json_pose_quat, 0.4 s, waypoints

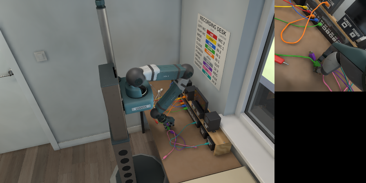R 284 46 16, 0 0 -100, 99 14 0, 10, tips 13 24 125, 17 54 126, 7 43 68. Base. Camera -82 -1003 1219, 11 79 -60, 97 -21 -9
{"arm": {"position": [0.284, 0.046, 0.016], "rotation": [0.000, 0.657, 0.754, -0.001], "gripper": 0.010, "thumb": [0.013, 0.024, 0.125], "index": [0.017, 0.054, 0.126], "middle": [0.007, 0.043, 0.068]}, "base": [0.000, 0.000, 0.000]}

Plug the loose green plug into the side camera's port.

{"arm": {"position": [0.276, 0.050, 0.013], "rotation": [0.049, 0.574, 0.817, -0.034], "gripper": 0.000, "thumb": [0.016, 0.035, 0.123], "index": [0.018, 0.048, 0.124], "middle": [0.007, 0.043, 0.069]}}
